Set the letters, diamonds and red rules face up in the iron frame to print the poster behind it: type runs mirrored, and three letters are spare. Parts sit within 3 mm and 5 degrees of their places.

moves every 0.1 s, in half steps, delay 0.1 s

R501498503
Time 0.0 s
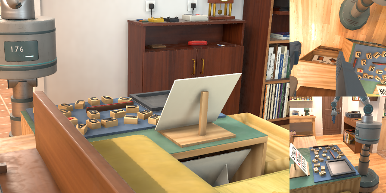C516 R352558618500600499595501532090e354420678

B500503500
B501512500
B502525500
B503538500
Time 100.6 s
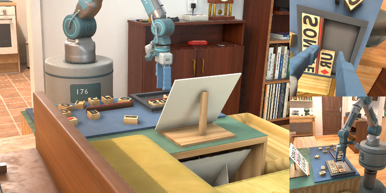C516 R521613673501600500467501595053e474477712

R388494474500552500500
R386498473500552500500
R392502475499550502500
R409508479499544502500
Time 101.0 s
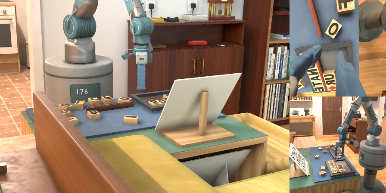C516 R500612667502600500503500600046e462472710

R427514483499534502500
R450516489501524503500
R468516494501514503500
R484510499
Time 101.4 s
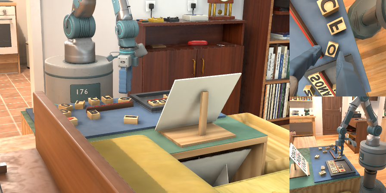C516 R487615664501600500525500597046e456471707

R493506500500502500500
hold
R500500500
hold
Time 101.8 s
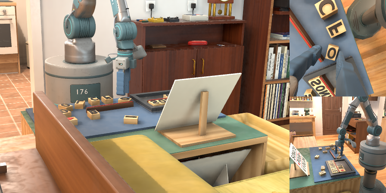C516 R485617664501600500527500596046e456472705

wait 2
R499510502498500499495
R498522503497502501500
R499532502
R498530499
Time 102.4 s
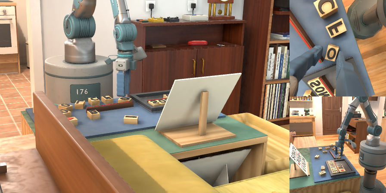C516 R485619664501600499527501596041e457473704

R498522499
R497512501
R499504502
hold
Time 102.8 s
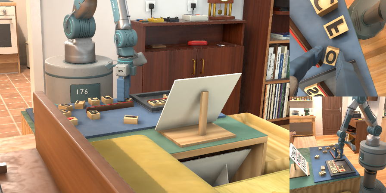C516 R485624664500600499528501596041e459476701

hold
hold
R497498501500500500484
hold
hold
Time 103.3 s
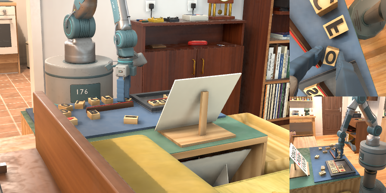C516 R485624664500600499528501596038e460476701

hold
R499484502
R499462502
R508440503500504500490
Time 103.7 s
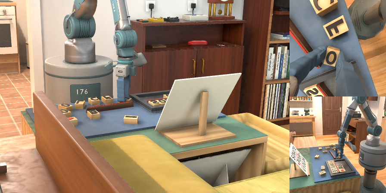C516 R485624664500600499528501596033e459476701

R522432503501514498500
R548440503500530500500
R579456504500550500500
R607478508500564500500
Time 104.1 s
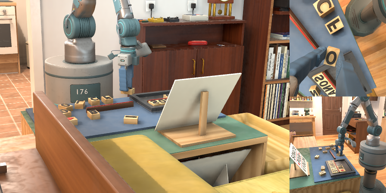C516 R490612664501600499537501593032e456470709

R620492509501574498500
R615504511501572498500
R597512509499560497500
R572516507499544497500
